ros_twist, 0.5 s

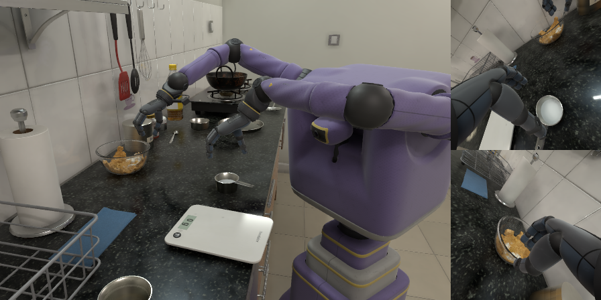R 615 -435 119, 21 0 -98, 97 9 21, 34, tips 16 15 105, 26 64 106, 7 64 106. L 494 -127 124, 1 0 -100, -94 34 -1, 83, tips 17 11 104, 26 -92 107, 7 -92 107. Camera 956 592 462, -50 -79 -36, -84 54 0

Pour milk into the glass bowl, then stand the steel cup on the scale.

right_twist: {linear: {x: 0.009, y: -0.001, z: -0.041}, angular: {x: 0.00, y: -0.01, z: 0.00}}
right_gripper: {position: 0.025}
right_thumb: {thumb_x: 0.000, thumb_y: 0.011, thumb_z: 0.000}
right_index: {index_x: 0.000, index_y: -0.008, index_z: 0.000}
right_middle: {middle_x: 0.000, middle_y: -0.008, middle_z: 0.000}
left_twist: {linear: {x: -0.002, y: -0.003, z: -0.046}, angular: {x: 0.00, y: 0.00, z: 0.01}}
left_gripper: {position: 0.083}
left_thumb: {thumb_x: 0.000, thumb_y: 0.000, thumb_z: 0.000}
left_index: {index_x: 0.000, index_y: 0.000, index_z: 0.000}
left_middle: {middle_x: 0.000, middle_y: 0.000, middle_z: 0.000}
